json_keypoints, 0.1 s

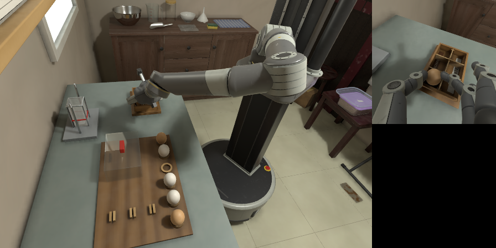R 502 -337 75, -13 -72 -68, -99 15 3, 28, tips 0 -26 176, 30 97 176, 0 25 178, -30 102 174. Base. Camera 940 376 676, -54 -50 -67, -73 68 7
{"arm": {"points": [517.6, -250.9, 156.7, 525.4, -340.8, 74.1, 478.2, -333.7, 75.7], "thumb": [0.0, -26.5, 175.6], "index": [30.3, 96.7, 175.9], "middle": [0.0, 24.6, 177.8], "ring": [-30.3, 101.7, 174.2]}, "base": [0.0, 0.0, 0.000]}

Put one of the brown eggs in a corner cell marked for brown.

{"arm": {"points": [517.5, -250.8, 151.7, 518.1, -339.6, 69.3, 485.6, -334.7, 70.4], "thumb": [0.0, -21.0, 174.1], "index": [30.3, 96.5, 176.0], "middle": [0.0, 16.1, 175.3], "ring": [-30.3, 105.2, 172.2]}}
